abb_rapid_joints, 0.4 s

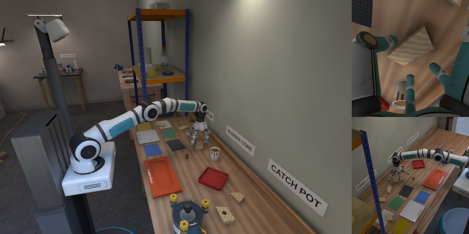R joints -24 68 37 0 74 52, 740 307 67, 0 0 -100, 89 -46 0, 82, tips 0 -49 147, 112 -36 129, 29 40 147, -29 40 147, -112 -36 129. Torso joints 669. Base. Camera 315 -846 780, 20 89 -40, 98 -22 -1
MoveAbsJ [-24.2,68.1,37.5,0.1,74.1,51.7], vmax, fine, tool0;
g_MoveTo 82.1;
Set_thumb [0.0,-49.0,146.8];
Set_index [112.4,-36.4,128.9];
Set_middle [28.8,39.7,147.1];
Set_ring [-28.9,39.7,147.1];
Set_little [-112.4,-36.4,128.9];
Set_torso [668.9];
Set_base [0.0,0.0,0.0];

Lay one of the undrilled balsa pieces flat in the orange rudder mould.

MoveAbsJ [-23.8,68.7,38.0,0.1,73.0,51.3], vmax, fine, tool0;
g_MoveTo 81.7;
Set_thumb [0.0,-49.0,147.0];
Set_index [112.5,-36.3,128.8];
Set_middle [28.7,39.4,147.0];
Set_ring [-28.7,39.4,147.0];
Set_little [-112.5,-36.3,128.8];
Set_base [0.3,0.0,0.0];
